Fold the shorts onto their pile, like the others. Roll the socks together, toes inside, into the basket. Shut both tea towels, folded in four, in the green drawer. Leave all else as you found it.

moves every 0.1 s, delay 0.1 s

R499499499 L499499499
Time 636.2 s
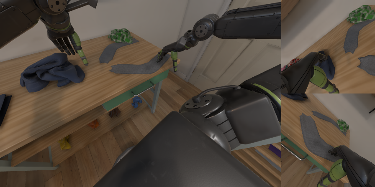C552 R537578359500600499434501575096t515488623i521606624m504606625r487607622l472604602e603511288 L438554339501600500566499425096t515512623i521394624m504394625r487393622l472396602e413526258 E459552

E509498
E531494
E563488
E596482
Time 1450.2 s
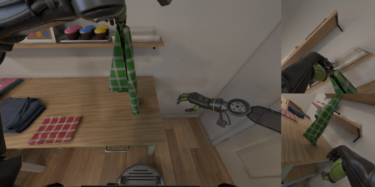C546 R562612329468591528432458560048t515515624i521578626m504578625r488579622l473580609e634558242 L484516345492573568508568427000t517454622i527445626m505448624r488452622l473451609e415516295 E500546

hold
hold
hold
hold
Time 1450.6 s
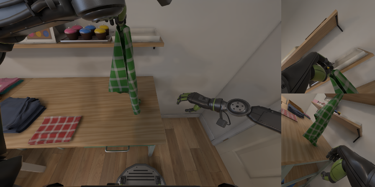C546 R562612329468591528432458560048t515515624i521578626m504578625r488579622l473580609e634558242 L484516345492573568508568427000t517454622i527445626m505448624r488452622l473451609e415516295 E500546

hold
hold
hold
hold
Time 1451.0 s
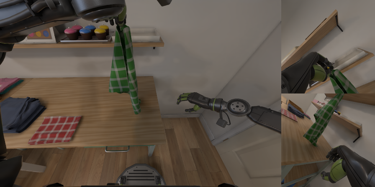C546 R562612329468591528432458560048t515515624i521578626m504578625r488579622l473580609e634558242 L484516345492573568508568427000t517454622i527445626m505448624r488452622l473451609e415516295 E500546

hold
hold
hold
hold
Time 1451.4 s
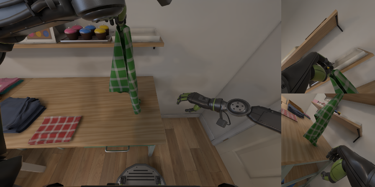C546 R562612329468591528432458560048t515515624i521578626m504578625r488579622l473580609e634558242 L484516345492573568508568427000t517454622i527445626m505448624r488452622l473451609e415516295 E500546

hold
hold
hold
hold
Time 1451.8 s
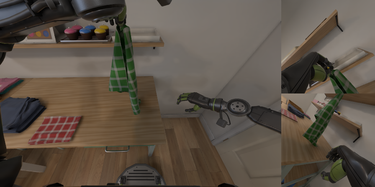C546 R562612329468591528432458560048t515515624i521578626m504578625r488579622l473580609e634558242 L484516345492573568508568427000t517454622i527445626m505448624r488452622l473451609e415516295 E500546

hold
hold
hold
R495499500498501503500t500501500i500499500r500499500 L498497499500504500500
R491500501496502506500m500499500 L496496499500508500500
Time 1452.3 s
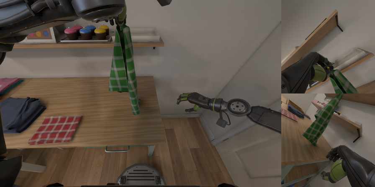C546 R562612329468591528432458560048t515515624i521578626m504578625r488579622l473580609e634558242 L484516345492573568508568427000t517454622i527445626m505448624r488452622l473451609e415516295 E500546

R489500502495503507500 L495496499500509500500
R489500502495503507500 L495496499500509500500
R490501501495503507500 L496496499500509500500
R491501501496503507500 L496496499500509500500
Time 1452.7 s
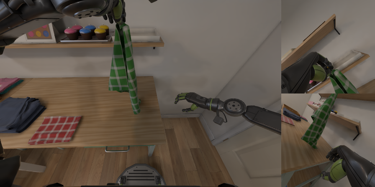C546 R558612330461589523438456565046t515516624i521577626m504578625r488578622l473580609e633559245 L483515345500573568499568427000t517454622i527445626m505448624r488452622l473451609e409519294 E500546

R490500501496503507500 L496495499500510500500
R489500501495503507500 L496495499500510499500
R489500501495503507500 L496496499499509499500
R490501502495503507500 L496496499499509500500
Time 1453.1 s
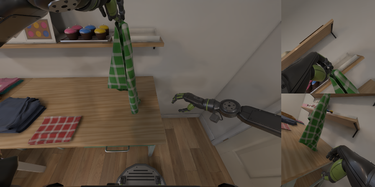C546 R554613331452586519446455571046t515516624i521577626m504577625r488578622l473580609e633561248 L483513345510574567489568427000t517454622i527445626m505448624r488452622l473451609e403523292 E500546

R490501501495503508500 L496497499500510500500m500508496e487507493
R490501501496503507500 L496498499500510500500
R490500501496503507500 L495499499500510500500
R490500501495503507500 L495499499500510500500r500501500
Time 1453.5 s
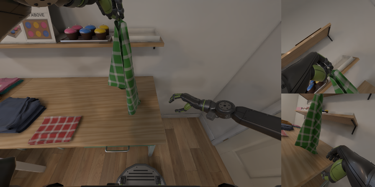C546 R550614331444581515455455577046t515516624i521577626m504577625r488578622l473580609e632563250 L482512345519574564478567429000t517454622i527446626m504448624r488452622l473451609e398526289 E500546

R490501501495503507500 L496499499500510499500
R490501501495503507500 L497498499501510499500
R490501501495503507500 L497498500501510500500
R490501501496503507500 L496498500500510500500
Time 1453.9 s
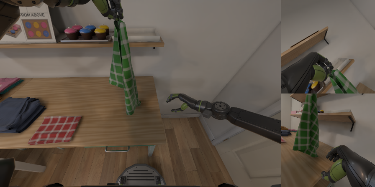C546 R546614332436576512463456582046t515516624i521577626m504577625r488578622l473580609e631566252 L481512345529574561468567433000t517454622i527446626m504448624r488453622l473451609e393530287 E500546

R490501501496503507500 L496499499500510500500
R490501501495503507500 L496499499500510500500
R490501501495503508500 L497499499500510500500
R490501501495503508500 L497499500500510500500
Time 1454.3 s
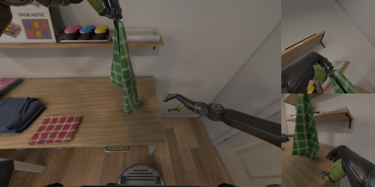C546 R541615333429569510472459587046t515516624i521577626m504577625r488578622l473580609e630570254 L480512345538574556458567439000t517454622i527446626m504448625r488453622l473451609e390534286 E500546

R491501501496503507500e496515501 L497498499500510500500
R491501501496503507500e495515501 L497499499500510500500
R491502501495503507500e495515501 L497500499500510500500
R490501501495503507500 L497501500500509500500
